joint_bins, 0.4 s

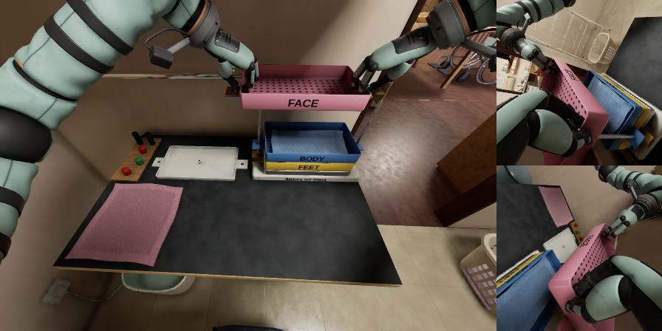R joints 86 62 -25 85 136 -109 -18, 603 -212 288, 35 1 -94, -1 100 1, 0, tips 12 35 104, 18 44 105, 2 44 105. L joints 103 49 -45 85 123 -93 -8, 602 43 289, 35 1 -94, -1 100 1, 0, tips 13 -37 103, 18 -46 105, 2 -46 105. Torso joints 130. Base. Head 3 32. Camera 233 4 470, 66 5 -75, 5 -100 -2

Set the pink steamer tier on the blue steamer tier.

122 140 134 105 143 114 105 0 128 128 129 129 127 127 128 127 127 142 98 119 105 112 134 131 0 128 128 128 128 128 128 128 128 128 128 128 128 128 128 128
